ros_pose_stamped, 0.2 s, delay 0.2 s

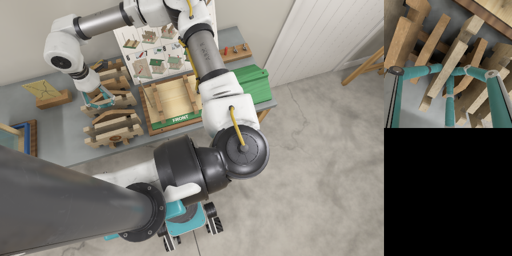R 450 127 79, 0 0 -100, -100 3 0, 10, tips 0 -17 198, 4 7 196, -4 7 196. Base. Camera -38 -97 792, 35 -9 -93, -32 -95 -3
pose: {position: {x: 0.4497, y: 0.1273, z: 0.0790}, orientation: {x: -0.695, y: 0.719, z: 0.002, w: 0.001}}
gripper: {position: 0.0101}
thumb: {thumb_x: 0.0000, thumb_y: -0.0174, thumb_z: 0.1979}
index: {index_x: 0.0044, index_y: 0.0073, index_z: 0.1960}
middle: {middle_x: -0.0041, middle_y: 0.0074, middle_z: 0.1957}
base: {forward: 0.0000, left: 0.0000, turn_left: 0.000}

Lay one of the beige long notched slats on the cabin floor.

pose: {position: {x: 0.4561, y: 0.0903, z: 0.1508}, orientation: {x: -0.695, y: 0.719, z: 0.001, w: 0.000}}
gripper: {position: 0.0185}
thumb: {thumb_x: 0.0000, thumb_y: 0.0104, thumb_z: 0.1879}
index: {index_x: -0.0104, index_y: -0.0155, index_z: 0.1862}
middle: {middle_x: 0.0099, middle_y: -0.0145, middle_z: 0.1867}
base: {forward: 0.0000, left: 0.0001, turn_left: 0.000}
